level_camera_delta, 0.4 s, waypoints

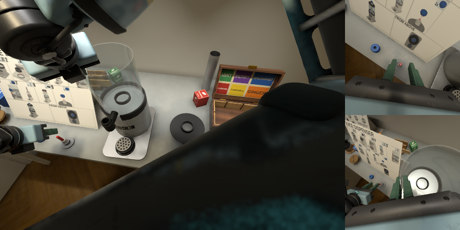R -242 231 287, -34 78 52, 84 0 54, 6. L -439 429 210, -13 84 53, 97 0 24, 33. Base. Camera 544, 0 83 55, 100 0 0

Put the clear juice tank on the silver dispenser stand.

R500513499500500499494 L500500500 B500500500
